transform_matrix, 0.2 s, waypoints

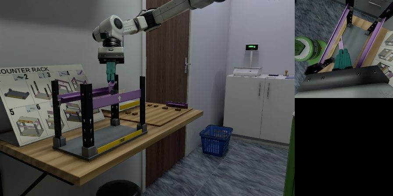R 517 396 226, -35 32 -88, 69 73 -1, 2. Base. Camera -191 927 318, 69 -70 -18, -71 -70 0
matrix: -0.638 0.685 -0.351 0.517 0.605 0.728 0.323 0.396 0.477 -0.006 -0.879 0.226; gripper: 0.002
base: 0.000 0.000 0.000

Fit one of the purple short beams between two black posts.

matrix: -0.782 0.466 -0.414 0.504 0.411 0.885 0.219 0.452 0.468 0.001 -0.884 0.239; gripper: 0.000
